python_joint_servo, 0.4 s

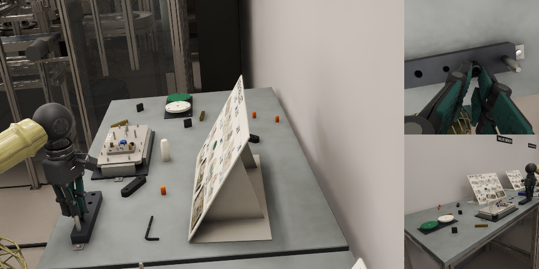R joints 121 115 68 125 -97 -103 68, 381 -647 62, 0 -1 -100, -83 -56 0, 12. Torso joints 614. Base. Camera 227 -1653 672, 42 80 -42, 86 -50 -8
arm.servo_j([2.111, 2.009, 1.192, 2.189, -1.693, -1.790, 1.183])
arm.gripper.move(0.012)
torso.move(0.614)
base.move(0.000, 0.000, 0.000)

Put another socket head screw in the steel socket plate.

arm.servo_j([2.053, 1.911, 1.292, 2.205, -1.595, -1.807, 0.990])
arm.gripper.move(0.000)
torso.move(0.615)
